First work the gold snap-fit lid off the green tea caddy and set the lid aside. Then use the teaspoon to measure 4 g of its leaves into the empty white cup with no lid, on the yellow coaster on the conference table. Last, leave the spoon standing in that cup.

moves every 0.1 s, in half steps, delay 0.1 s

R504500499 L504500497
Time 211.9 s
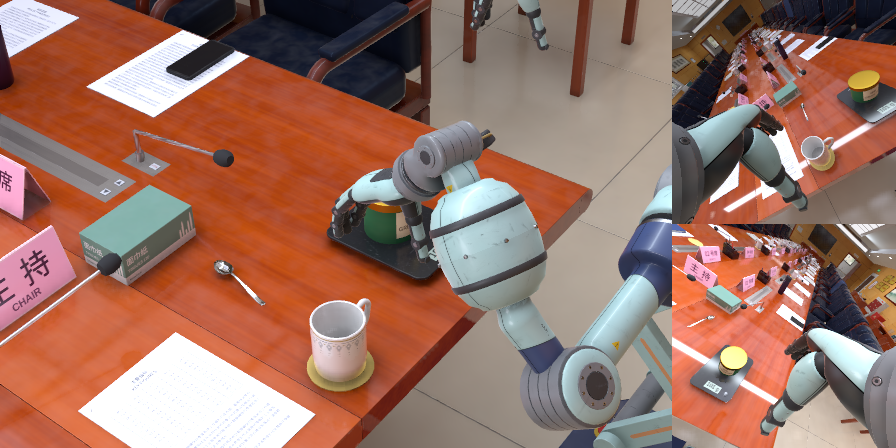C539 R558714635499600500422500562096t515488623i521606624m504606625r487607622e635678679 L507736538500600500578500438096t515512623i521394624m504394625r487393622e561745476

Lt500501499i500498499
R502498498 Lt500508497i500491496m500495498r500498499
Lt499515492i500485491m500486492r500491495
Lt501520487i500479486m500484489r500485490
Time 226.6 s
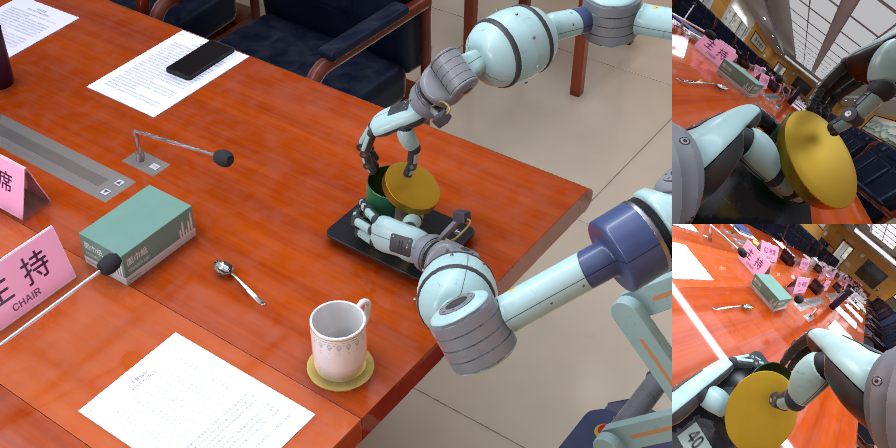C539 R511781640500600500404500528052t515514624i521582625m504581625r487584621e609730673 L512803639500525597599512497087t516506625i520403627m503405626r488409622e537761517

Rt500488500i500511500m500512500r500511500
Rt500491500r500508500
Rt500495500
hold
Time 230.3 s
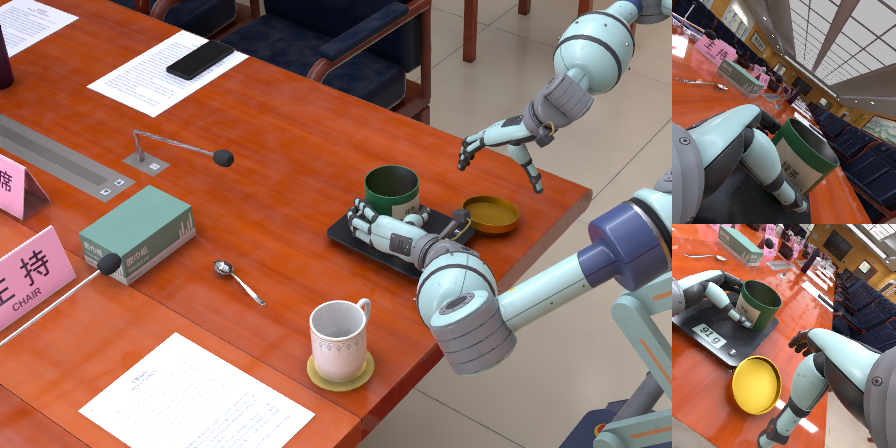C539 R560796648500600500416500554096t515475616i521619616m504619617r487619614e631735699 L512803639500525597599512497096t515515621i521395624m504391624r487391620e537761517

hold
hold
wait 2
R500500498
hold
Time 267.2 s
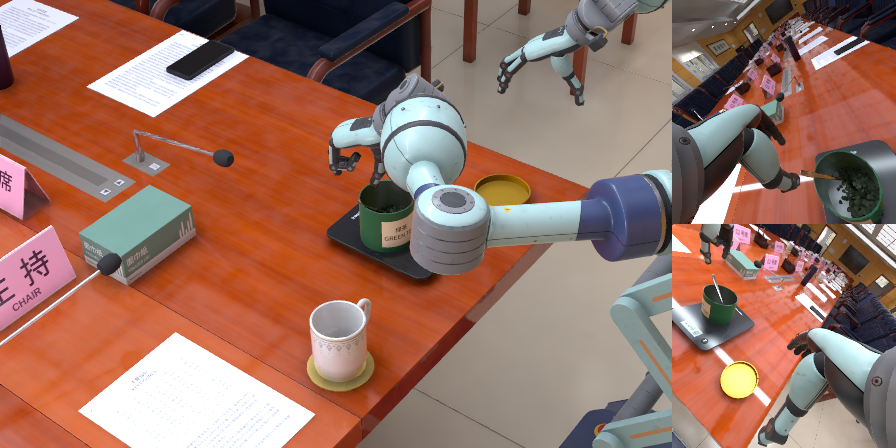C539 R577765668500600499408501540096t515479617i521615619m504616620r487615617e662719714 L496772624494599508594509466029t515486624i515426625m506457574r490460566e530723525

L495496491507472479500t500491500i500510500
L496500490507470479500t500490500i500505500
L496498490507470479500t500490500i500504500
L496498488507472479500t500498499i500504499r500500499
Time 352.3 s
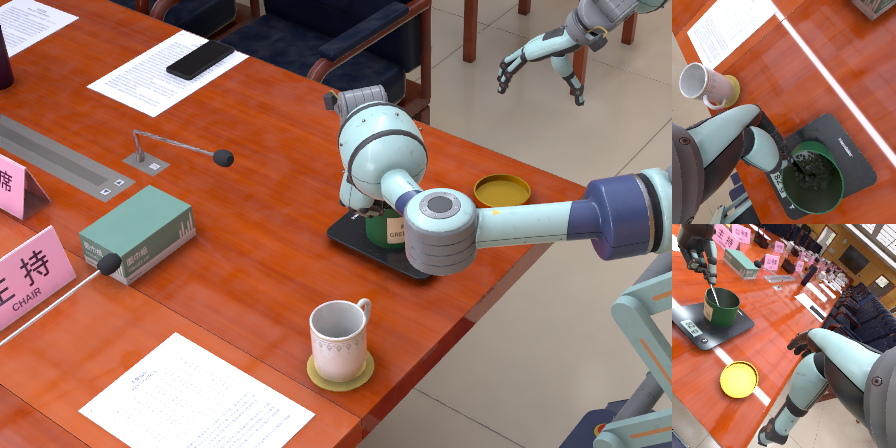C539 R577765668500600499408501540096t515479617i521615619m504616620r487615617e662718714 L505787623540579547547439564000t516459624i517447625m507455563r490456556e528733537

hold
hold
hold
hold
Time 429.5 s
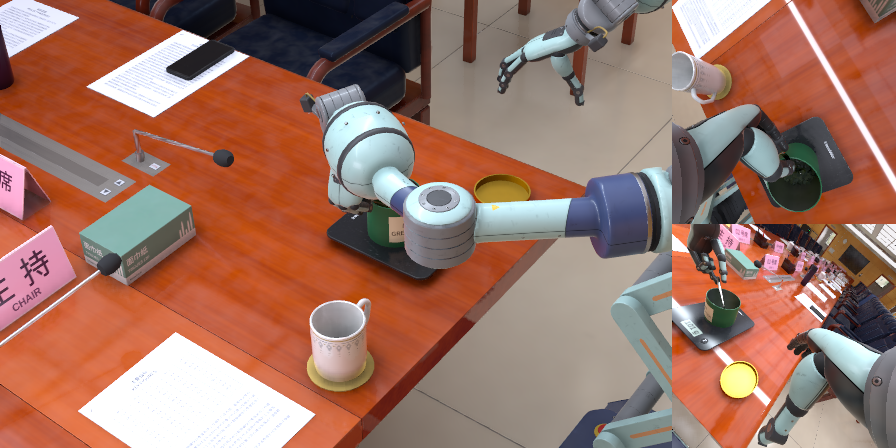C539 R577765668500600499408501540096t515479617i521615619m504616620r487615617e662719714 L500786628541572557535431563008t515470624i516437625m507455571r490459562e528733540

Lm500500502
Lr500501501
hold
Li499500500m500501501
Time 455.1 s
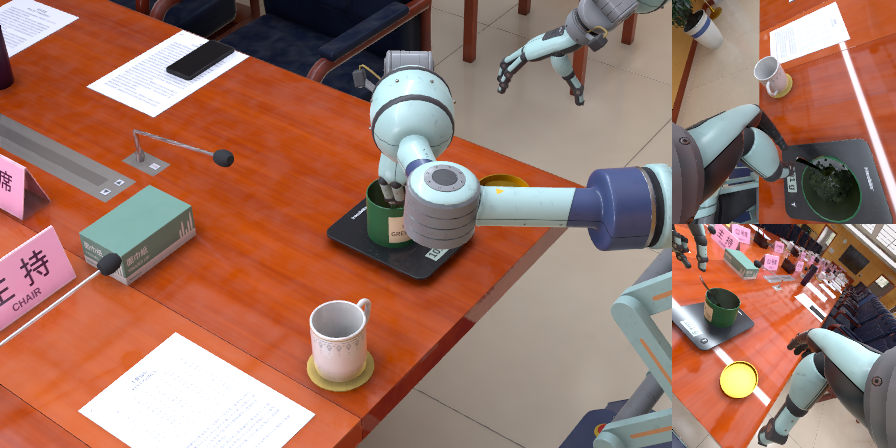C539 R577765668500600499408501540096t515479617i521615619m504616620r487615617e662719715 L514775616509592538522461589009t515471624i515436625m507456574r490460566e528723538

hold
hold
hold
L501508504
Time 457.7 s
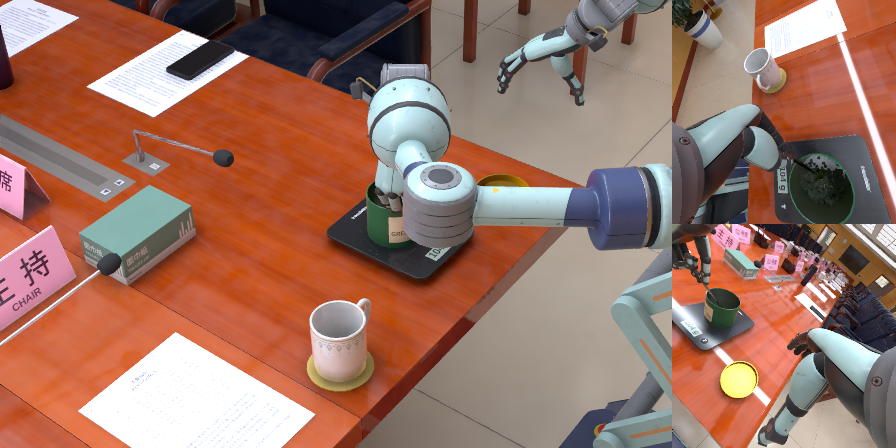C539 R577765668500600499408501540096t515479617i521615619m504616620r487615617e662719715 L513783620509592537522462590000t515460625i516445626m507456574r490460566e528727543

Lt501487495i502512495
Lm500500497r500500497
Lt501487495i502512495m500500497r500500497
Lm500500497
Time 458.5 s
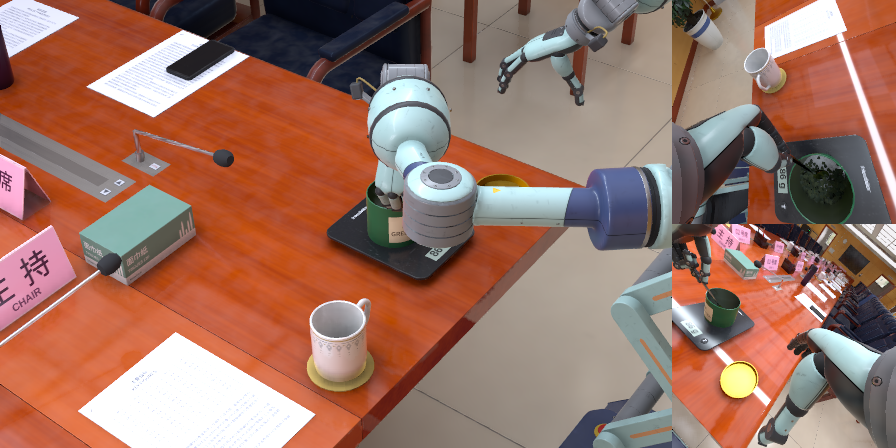C539 R577765668500600499408501540096t515479617i521615619m504616620r487615617e662719715 L513783620509592537522462590000t515459624i516446625m507456568r490460560e528727543

L504498499500498498500
L502492500500490490500m500500497r500499498
L500484500501482482500e501492530
L500482500501478478500e501482534
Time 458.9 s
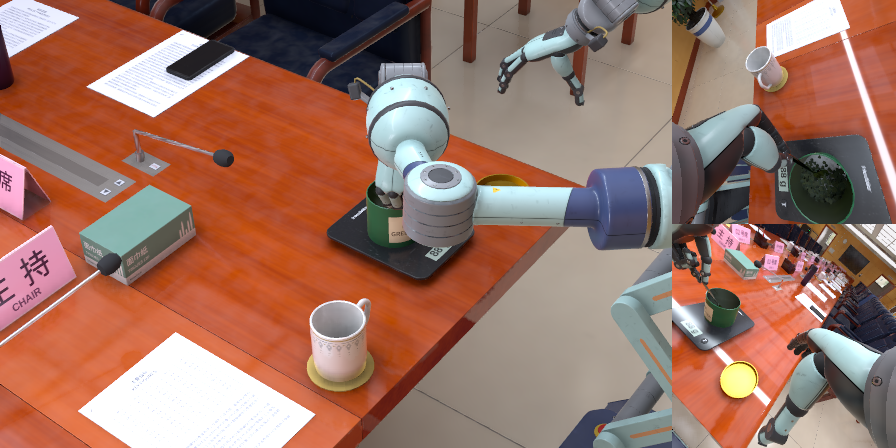C539 R577765668500600499408501540096t515479617i521615619m504616620r487615617e662719715 L513783620510592537520461590000t515459624i516447625m507456565r490459558e528727543

L498480500499478478500m500499499r500499499e503482534
L496482499499484478500e504484536
L493482497499494482500e504482538
L489486496498512490500e505480542
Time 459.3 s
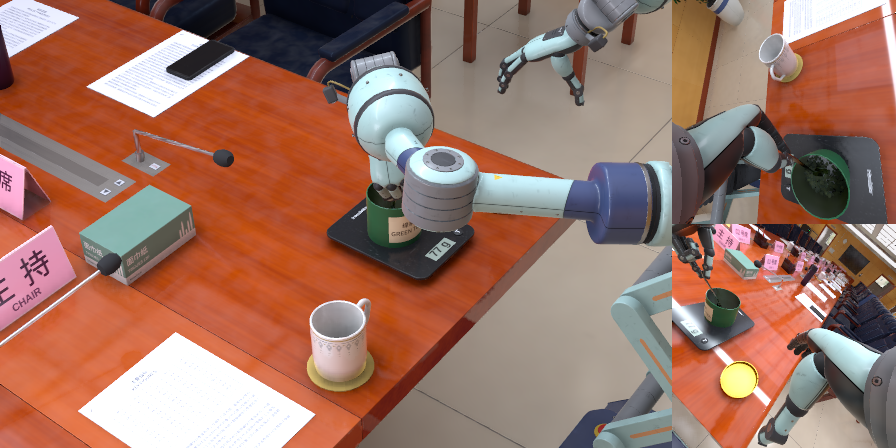C539 R577765668500600499408501540096t515479617i521615619m504616620r487615617e662719715 L512779620521590539497461592000t515459624i516447625m507455563r490457556e528722546

L487490494498528498500e505484542
L487490496498536500500e506482541
L485492496498536502500e506486540
L486492498498536502500e504500540
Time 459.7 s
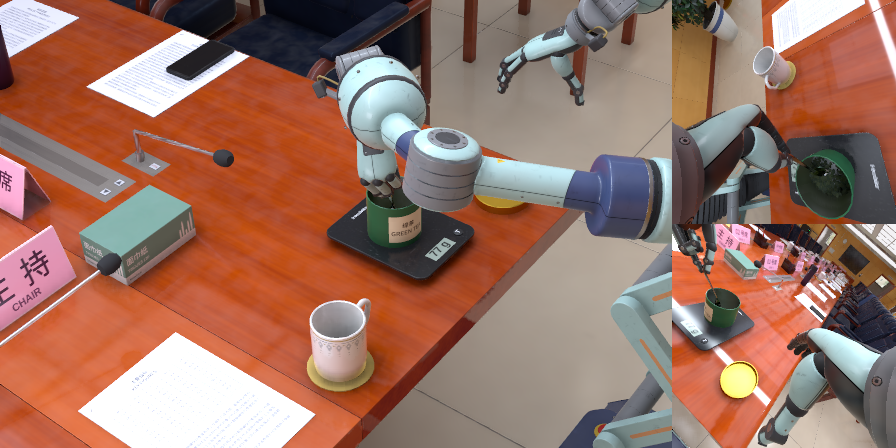C539 R577765668500600499408501540096t515479617i521615619m504616620r487615617e662719715 L509777620531589533511462592000t515459624i516447625m507455563r490457556e529716549

L488492500496536501500
L490492500496534501500
L492494501498530502500
L496496501500518502500
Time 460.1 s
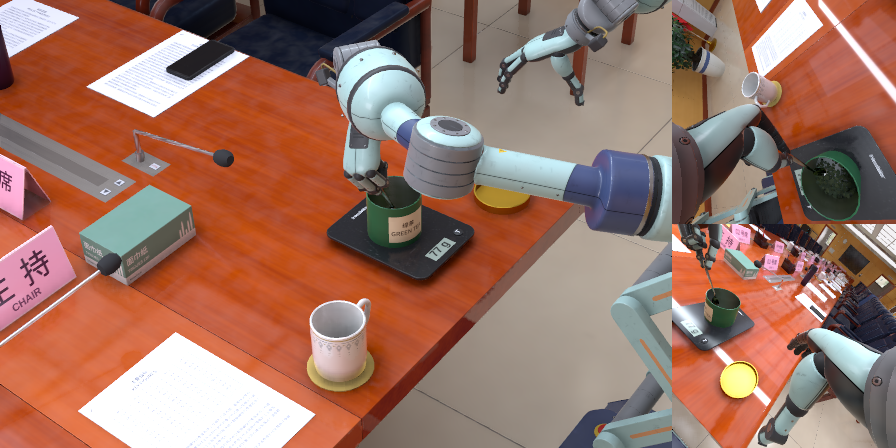C539 R577765668500600499408501540096t515479617i521615619m504616620r487615617e662719715 L506776620538590522536464586000t515459624i516447625m507455563r490457556e530714553

hold
hold
hold
L506516501
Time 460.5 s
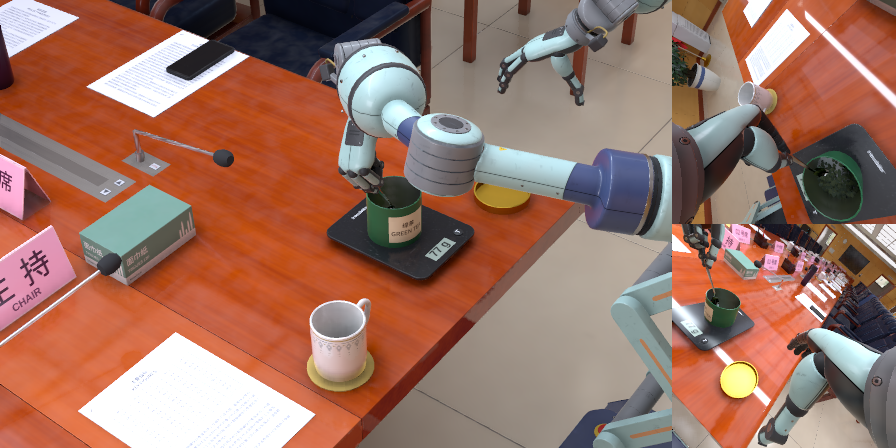C539 R577765668500600499408501540096t515479617i521615619m504616620r487615617e662719715 L505775620539590518543464583000t515459624i516447625m507455563r490457556e530714553

L509532503502500500500
L508532501507500495500
L504524499515500490500
L504520497518500487500
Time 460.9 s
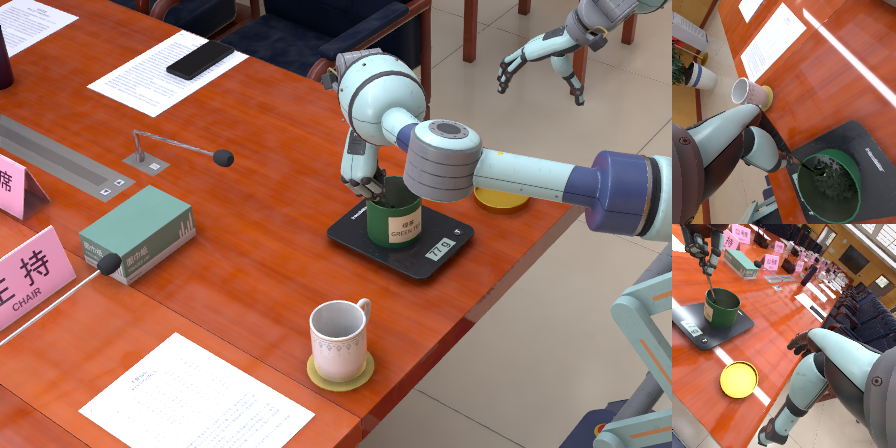C539 R577765668500600499408501540096t515479617i521615619m504616620r487615617e662719715 L506780621541589521542462582000t515459624i516447625m507455563r490457556e529717553

L504516497520500487500
L504514499520500489500
L504512501517500489500t503487495i502511496
L507512503515500490500
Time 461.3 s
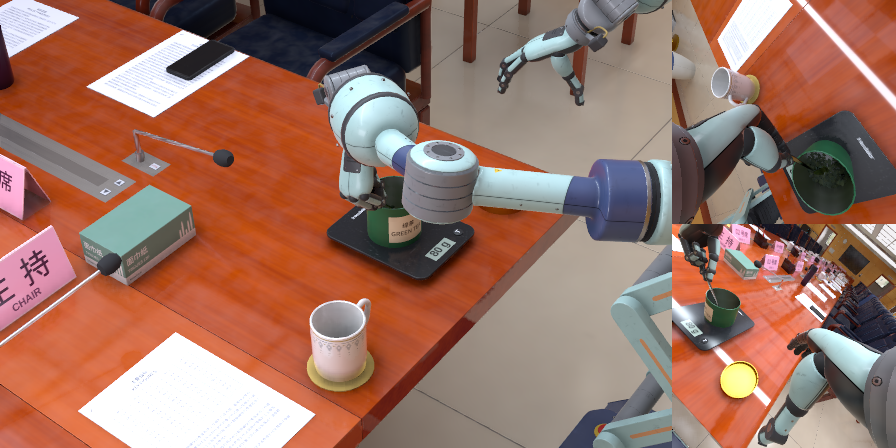C539 R577765668500600499408501540096t515479617i521615619m504616620r487615617e662719715 L506784621549581533538447576000t515459624i516447625m507455563r490457556e528722547

L506510501513498492500
L504506499509498495500
L504500497506500497500e499506522
L498496488513500492500e499510506
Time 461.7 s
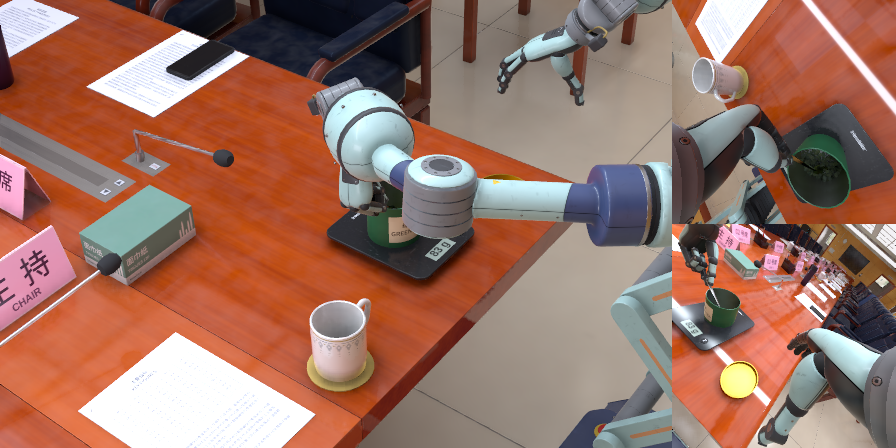C539 R577765668500600499408501540096t515479617i521615619m504616620r487615617e662719715 L507787622554574540534438571000t516459624i517446625m507455563r490457556e528725545

L488494478524500484500e498522488
L483500468535500476500
L481504467542500471500
L479512467546500469500
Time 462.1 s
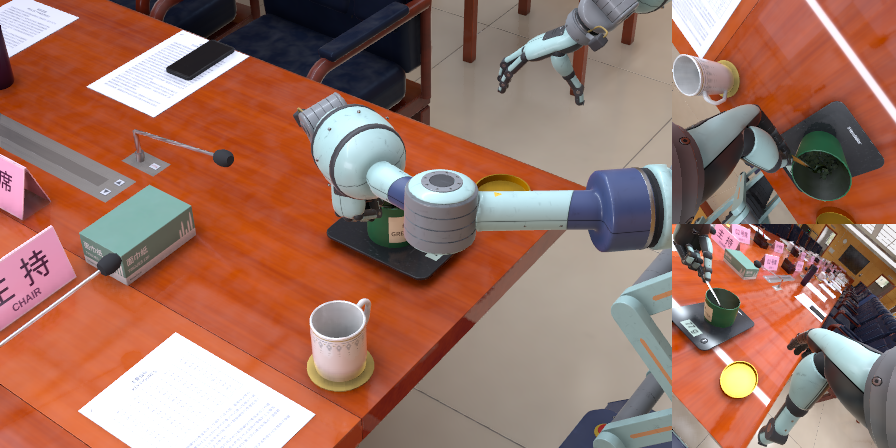C539 R577765668500600499408501540096t515479617i521615619m504616620r487615617e662719715 L505786619561560551526423559000t516459624i517446625m507455563r490457556e528728537

L477514471546500471500
L482516476541500475500
L489514483531500481500
L496506490517500489500
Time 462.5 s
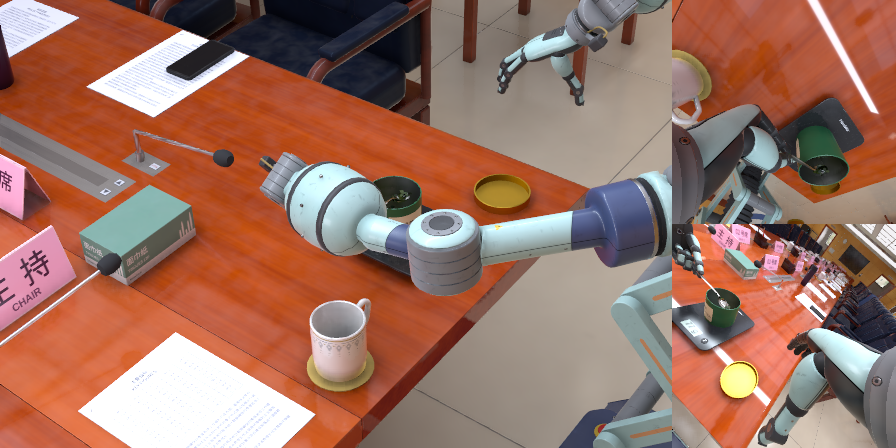C539 R577765668500600499408501540096t515479617i521615619m504616620r487615617e662719715 L500788614571526565507405530000t516459624i517446625m507455563r490457556e529738530

L503500495505500495500
hold
hold
L504498499
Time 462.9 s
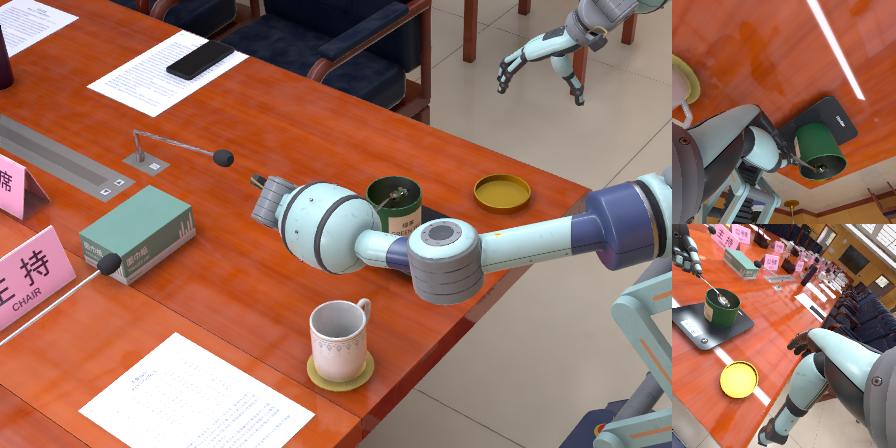C539 R577765668500600499408501540096t515479617i521615619m504616620r487615617e662719715 L499789613572516567501403523000t516459624i517446625m507455563r490457556e529741530

hold
hold
hold
hold
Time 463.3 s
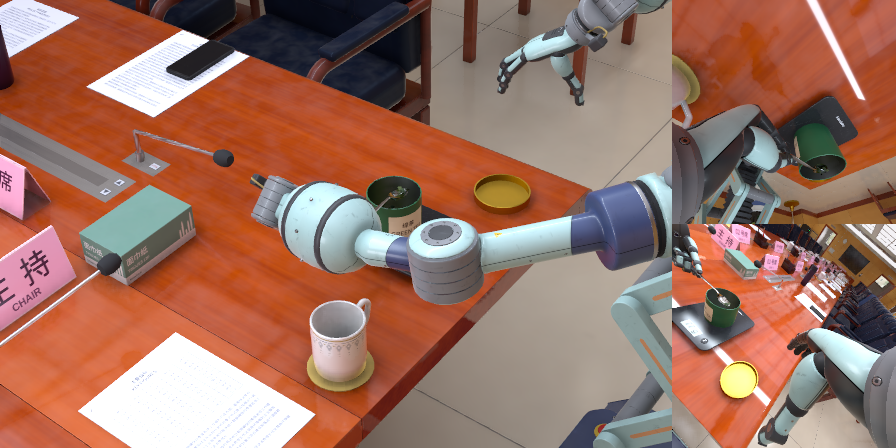C539 R577765668500600499408501540096t515479617i521615619m504616620r487615617e662719715 L499789613572517567501403523000t516459624i517446625m507455563r490457556e529741531

hold
hold
hold
hold
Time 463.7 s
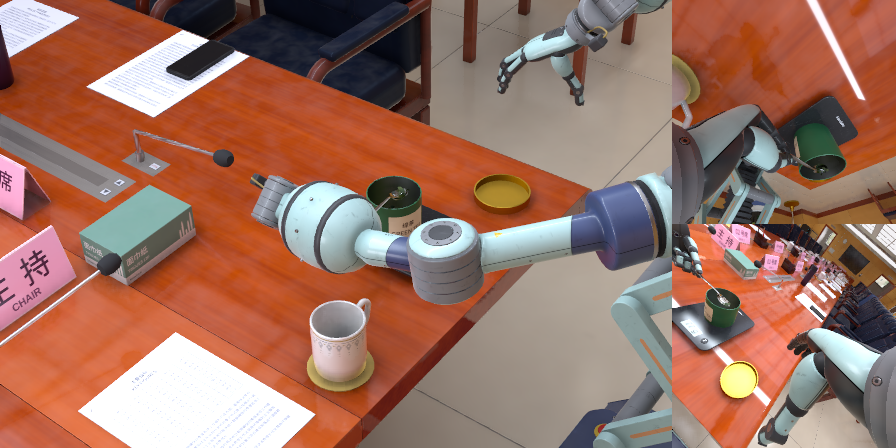C539 R577765668500600499408501540096t515479617i521615619m504616620r487615617e662719715 L499789613572517567501403523000t516459624i517446625m507455563r490457556e529741531

hold
L496486490506500497500
L489476481511500492500
L487476468511498492500
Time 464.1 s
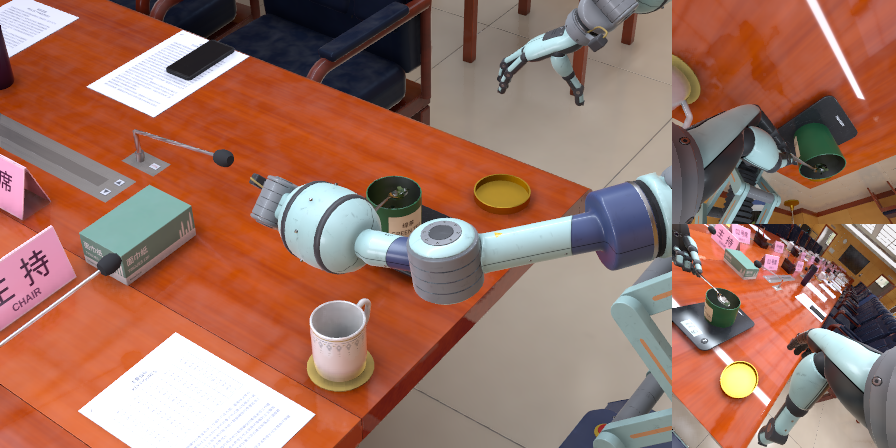C539 R577765668500600499408501540096t515479617i521615619m504616620r487615617e662719715 L498787613572515567500402521000t516459624i517446625m507455563r490457556e529741531

L487480454509496495500
L487486431506492497500
L488494413502488498500t501488496i502513495e507500469
L489496405502488500500e510494462
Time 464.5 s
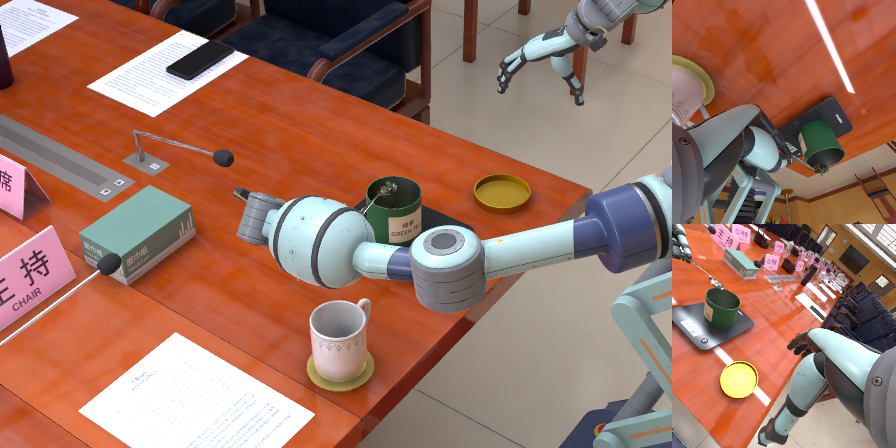C539 R577765668500600499408501540096t515479617i521615619m504616620r487615617e662719715 L494783603571507570495401515000t516459624i517446625m507455563r490457556e530741525

L489494407500488500500
L490496408500488500500
L491498406500488500500
L491498406500488500500
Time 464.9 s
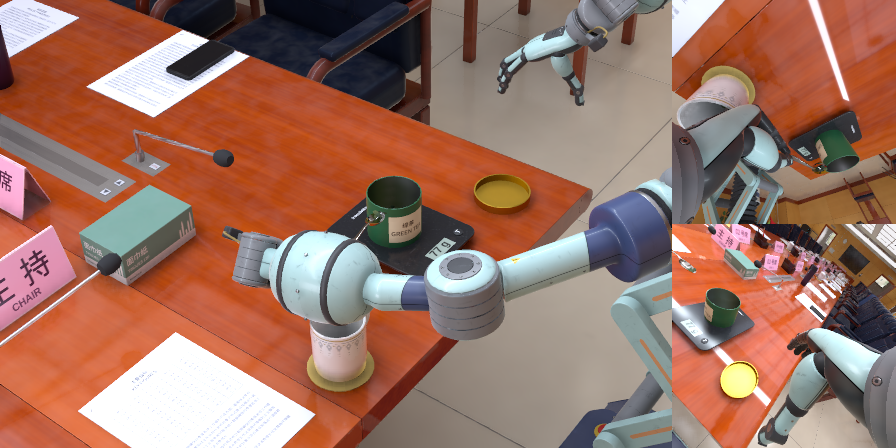C539 R577765668500600499408501540096t515479617i521615619m504616620r487615617e662719715 L490783583563507577494401514000t515459624i516447625m507455563r490457556e534739510

L492496408500490500500
L492496408498490500500
L492496408498488500500
L492498410500488500500
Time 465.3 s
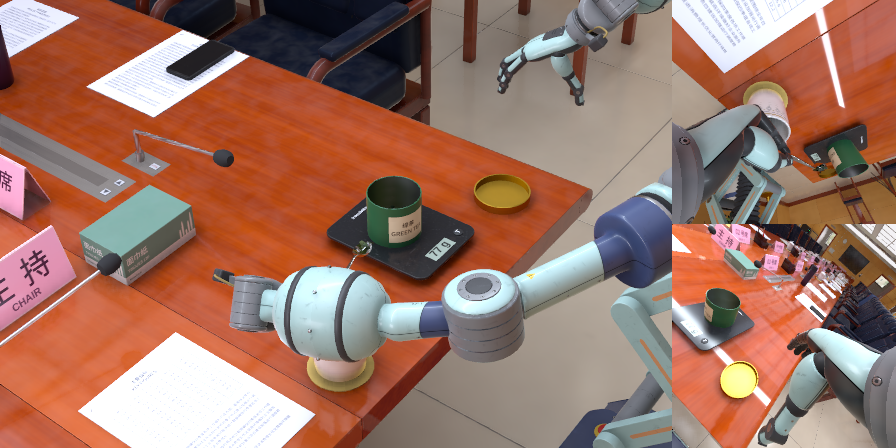C539 R577765668500600499408501540096t515479617i521615619m504616620r487615617e662719715 L487782563556508582492401514000t515459624i516447625m507455563r490457556e539738500

L492498410500488500500
L492496410500488500500
L493496414498488500500
L494492424492492503500
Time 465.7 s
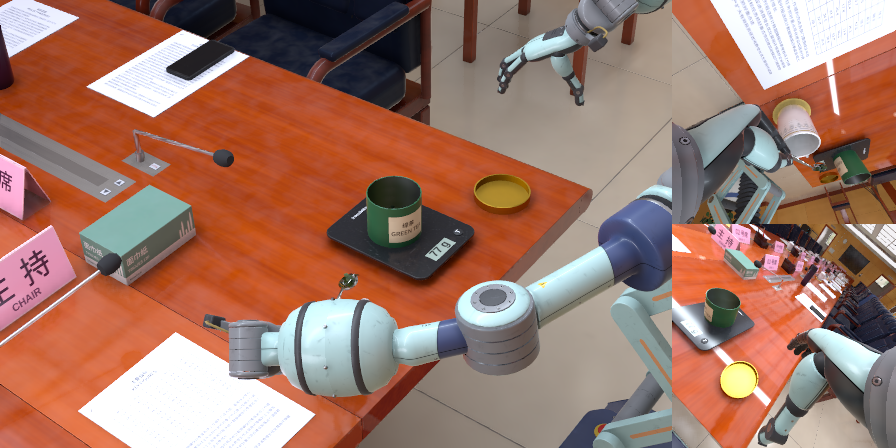C539 R577765668500600499408501540096t515479617i521615619m504616620r487615617e662719715 L484782543548508587491401514000t515459624i516447625m507455563r490457556e542738495

L495484442487496506500
L496474472475500510500
L498466498465504511500e486472512
L498464512463508512500
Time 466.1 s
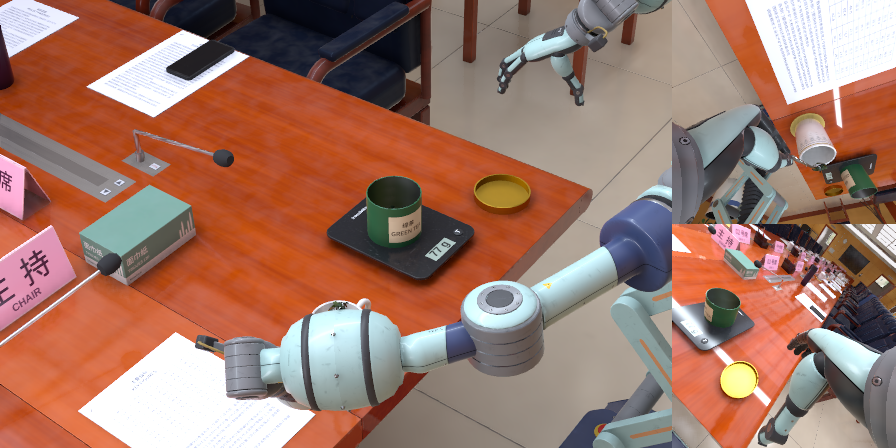C539 R577765668500600499408501540096t515479617i521615619m504616620r487615617e662719714 L481780530544520588495403524000t515459624i516447625m507455563r490457556e544735493

L499464518464508514500
L501468520464508514500
L503468522463508512500
L504470528463508512500
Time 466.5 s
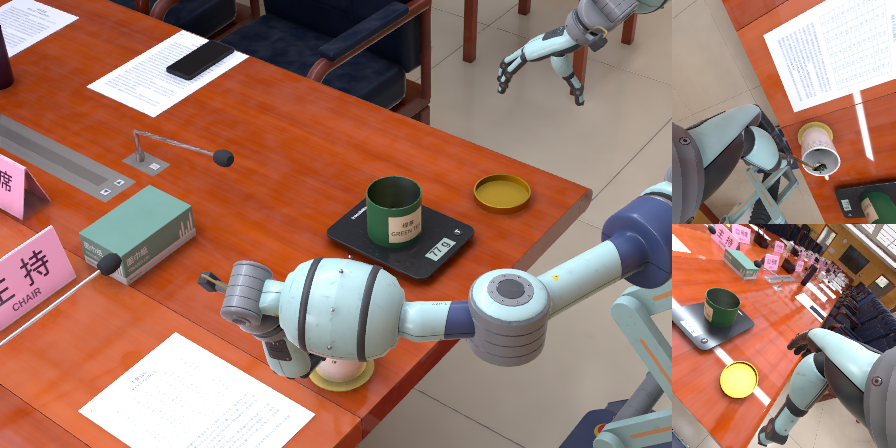C539 R577765668500600499408501540096t515479617i521615619m504616620r487615617e662719714 L480774533545545577505412548000t515459624i516447625m507455563r490457555e544730492

L507472531463510512500
L509474531464508514500
L509476531464508514500
L511476529464508516500
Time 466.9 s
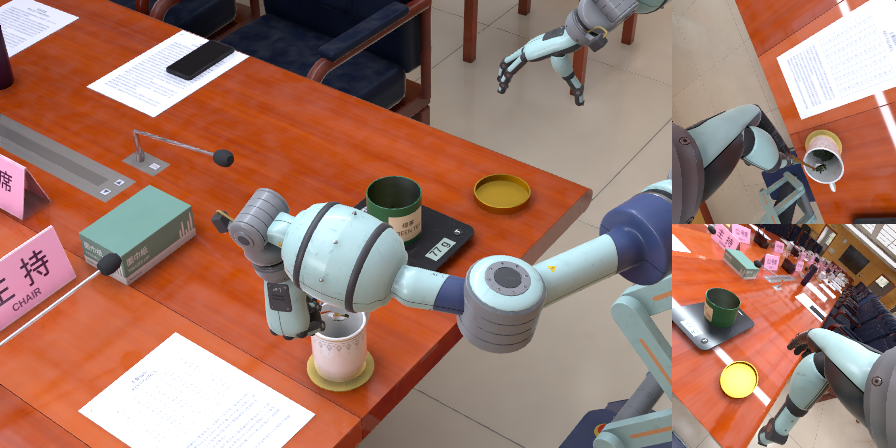C539 R577765668500600499408501540096t515479617i521615619m504616620r487615617e662719715 L481768539543571555518433572000t515459624i516447625m507455563r490457556e542727494

L513476528467508519500
L515480530467510519500e478480540
L517482532467510519500e477468544
L517484534467508519500e481458546
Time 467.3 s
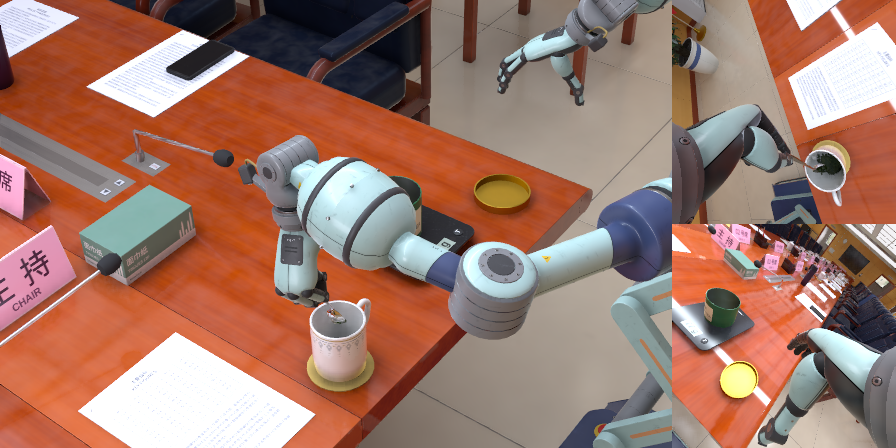C539 R577765668500600499408501540096t515479617i521615619m504616620r487615617e662719715 L483764545535588531531458585000t515459624i516447625m507455563r490457556e540724498

L519488533467508519500e481454549
L519492533467508519500e480458554
L521496533467508519500e481452560
L523500531468508517500e482452566
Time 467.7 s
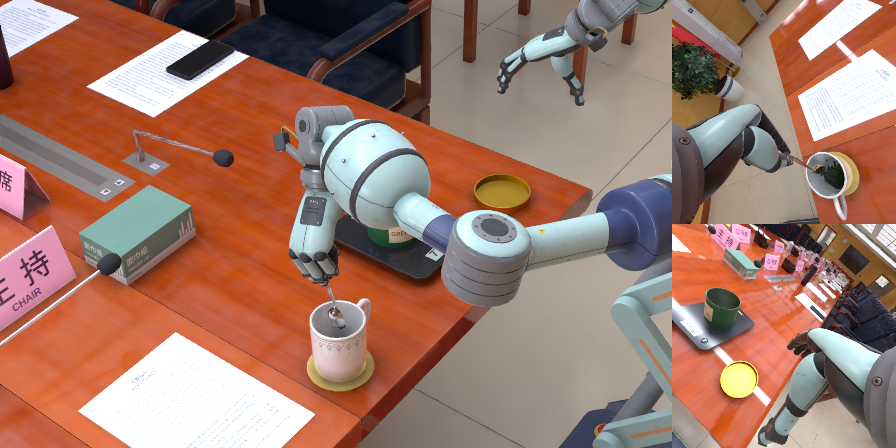C539 R577765668500600499408501540096t515479617i521615619m504616620r487615617e662719714 L486762551521598505541487590000t515459624i516447625m507455563r490457556e538716504

L520500527472506516500e482460568
L513500516483504509500e486476551
L504498501496502501500e491492530
L495482483513500492500t503487495i502511496e499496506
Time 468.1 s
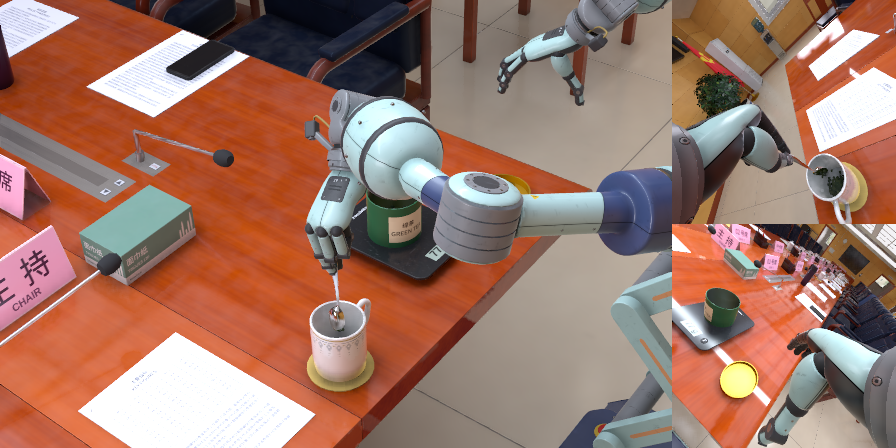C539 R577765668500600499408501540096t515479617i521615619m504616620r487615617e662719714 L489762556509598485546510589000t515459624i516447625m507455563r490457556e537708512

L487466470526500484500
L483458468531500479500
L482462476531500479500
L491476507529502479500
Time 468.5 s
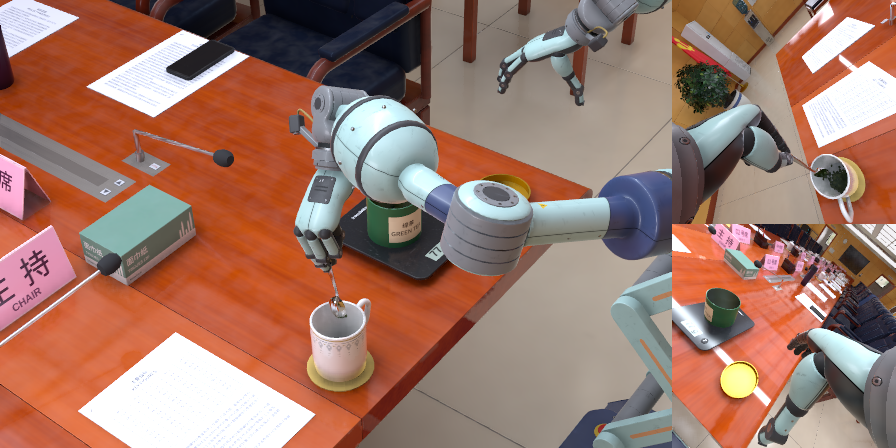C539 R577765668500600499408501540096t515479617i521615619m504616620r487615617e662719715 L486756552520598500546491589000t516459624i517446625m507455563r490457555e539708506

L500490540527502480500
L506502562523502480500
L511510571522502482500
L516514576518502483500
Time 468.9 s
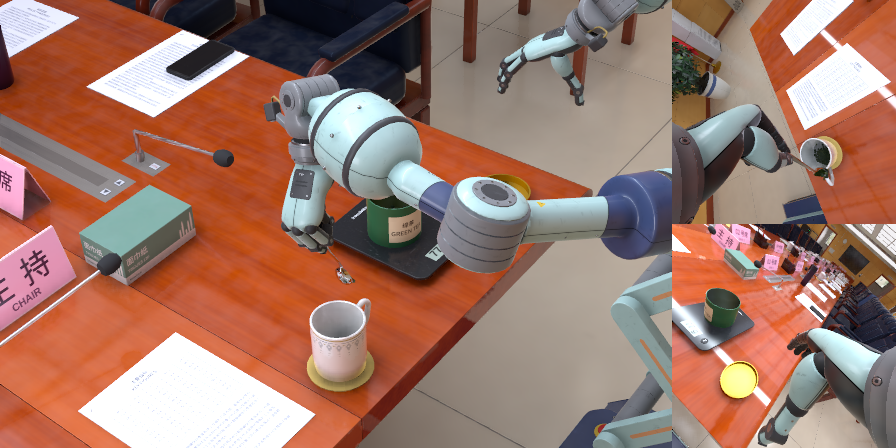C539 R577765668500600499408501540096t515479617i521615619m504616620r487615617e662719715 L485754560535592519543466584000t516459624i517446625m507455563r490457555e538708509

L517512580516500485500e476496577
L521510584514500488500e478492580
L524510587511502492500
L529508593505500495500
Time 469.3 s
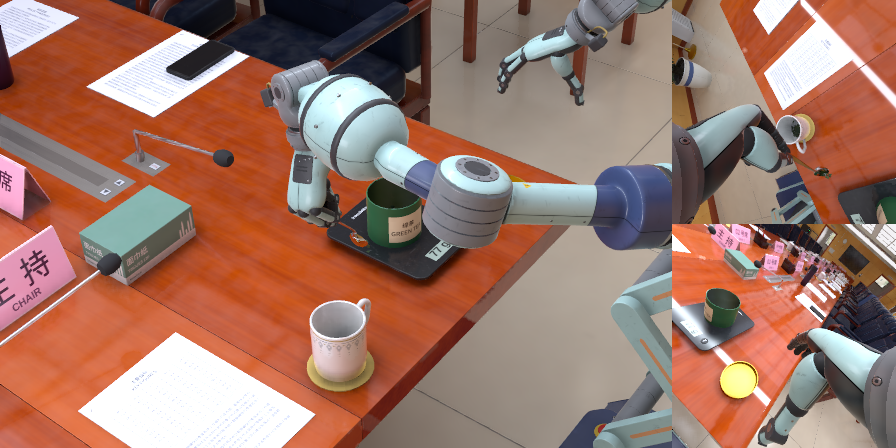C539 R577765668500600499408501540096t515479617i521615619m504616620r487615617e662719715 L489756579546584529539451578000t516459624i517446625m507455563r490457555e534707520

L531504596
L534502598500500502500
L538502597498500502500
L537510595495500505500e499500609
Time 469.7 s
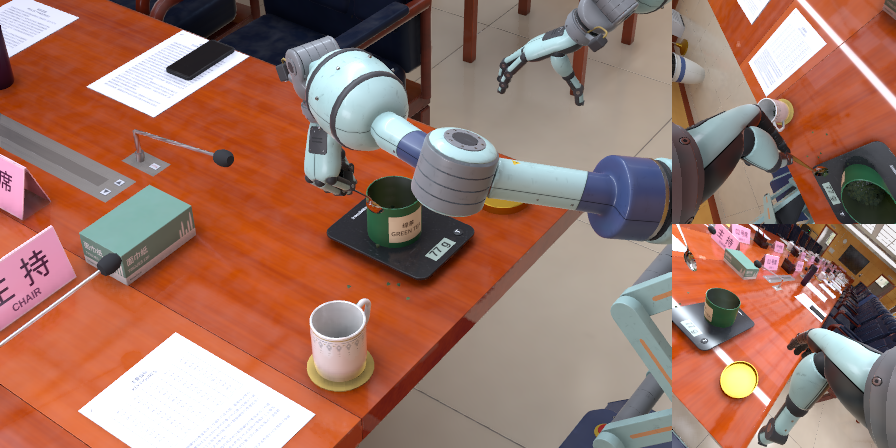C539 R577765668500600499408501540096t515479617i521615619m504616620r487615617e662719715 L494758598548582531538449577000t516459624i517446625m507455563r490457556e532706535

L534522586491500507500e503504611
L525542557487500508500e503516595
L519560529485500510500
L512564512487500510500t501489496i502513495
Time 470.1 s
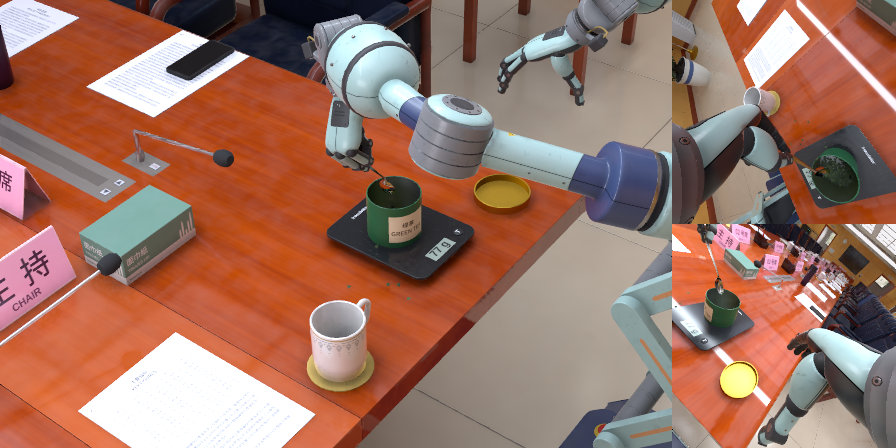C539 R577765668500600499408501540096t515479617i521615619m504616620r487615617e662719714 L502764619544587524541457581000t516459624i517446625m507455563r490457555e532705552

L511560508489500508500
L511550508
L511540508500500502500
L507528503511500494500
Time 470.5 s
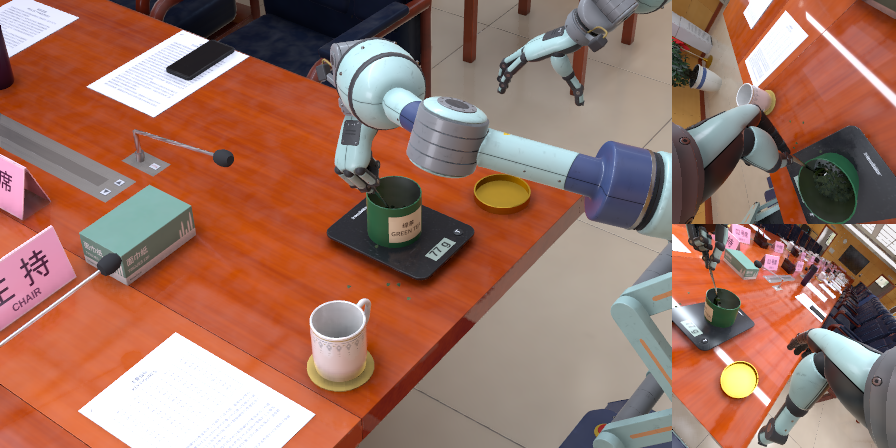C539 R577765668500600499408501540096t515479617i521615619m504616620r487615617e662719714 L503777622539591517543466584000t515459624i516446625m507455563r490457555e531710558

L504520497519500489500
L501518494522500486500
L504516497522500486500
L504514501518500487500
